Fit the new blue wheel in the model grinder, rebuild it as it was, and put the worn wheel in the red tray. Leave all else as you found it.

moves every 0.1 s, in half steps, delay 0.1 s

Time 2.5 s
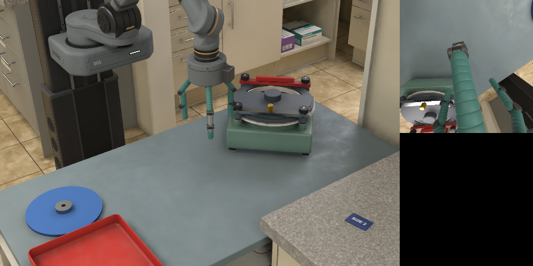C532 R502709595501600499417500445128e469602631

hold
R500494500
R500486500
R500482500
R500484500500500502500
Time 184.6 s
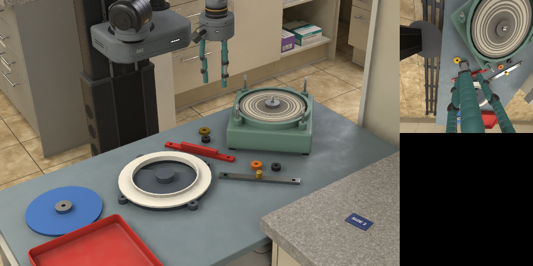C532 R516701648501600499600499499056e472591664

R612500497498500498500
R612502497
R610506498
R604514497497500496500
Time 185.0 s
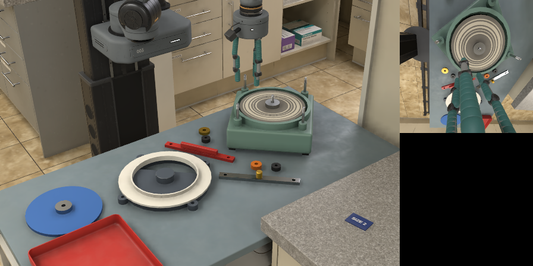C532 R540701648500600498600500499056e491598664

R577540498
R547562498
R520558498
R504540497
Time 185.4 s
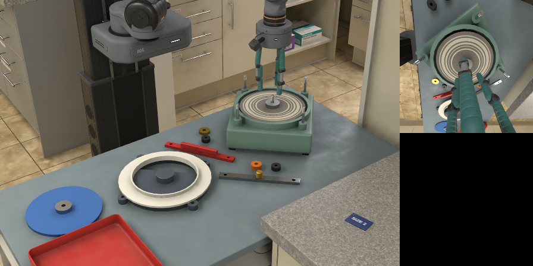C532 R552711647501600497600499499056e504605663

R498520500
R498506500
hold
hold
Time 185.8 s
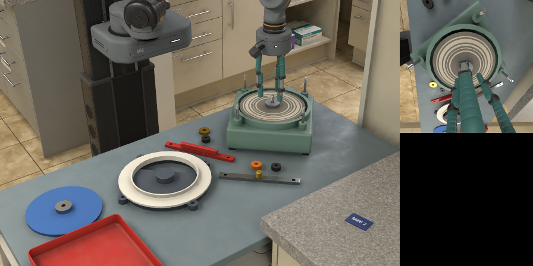C532 R551714647502600497600498499056e504606662

hold
R500514500
R500528500
R500532500
R500528500
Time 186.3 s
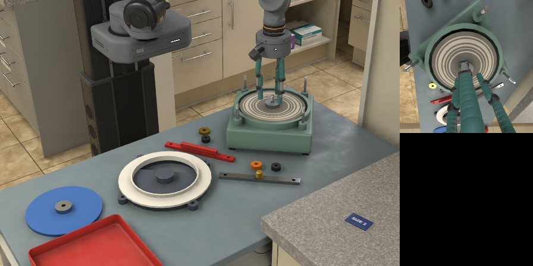C532 R551717647502600497600498499056e505607662

R500520502
R500510502
R500504500
hold
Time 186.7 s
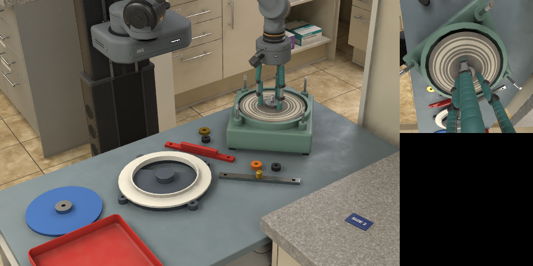C532 R551721647502600497600498499056e507610661

hold
R500500500500500500481
hold
hold
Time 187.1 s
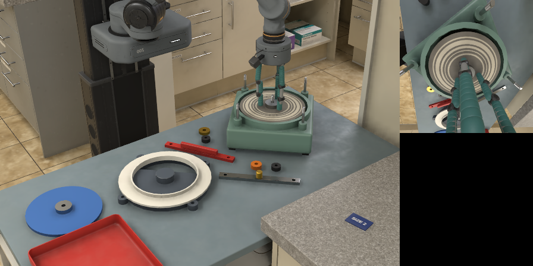C532 R551721647502600497600498499054e507610661

hold
hold
hold
R500500500500500500494
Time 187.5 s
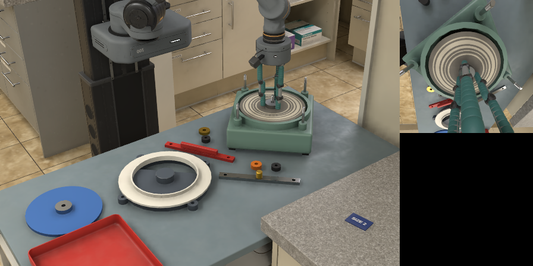C532 R551721647502600497600498499041e507610661

hold
hold
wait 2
R500492500
R500482500
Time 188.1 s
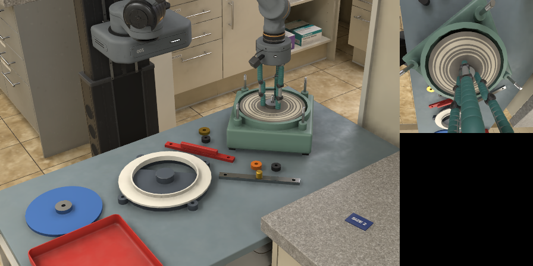C532 R551721647502600497600498499041e507610661

R500464500
R500452500
R500442500
R500444500
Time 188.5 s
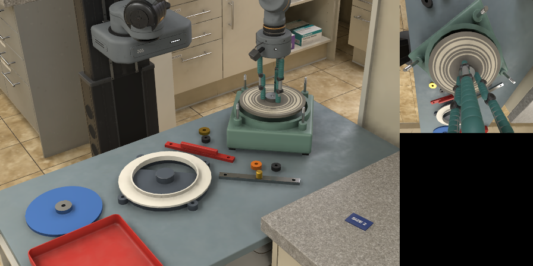C532 R551713647502600497600498499041e504605663

R500446500
R500452500
R500458500
R500466502
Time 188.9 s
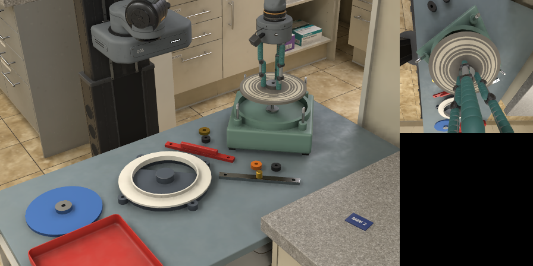C532 R551703647502600497600498499041e500602664

R500478502
hold
hold
hold
hold
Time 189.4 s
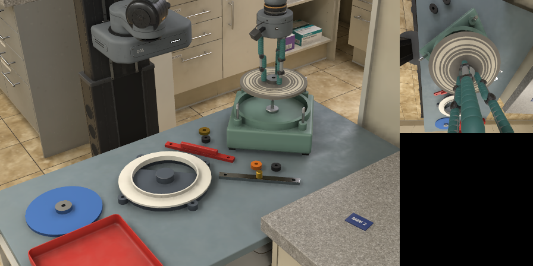C532 R551701647502600497600498499041e499601664

hold
R498496500
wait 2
R498496500
hold
B500499500
B500495500
B501488500
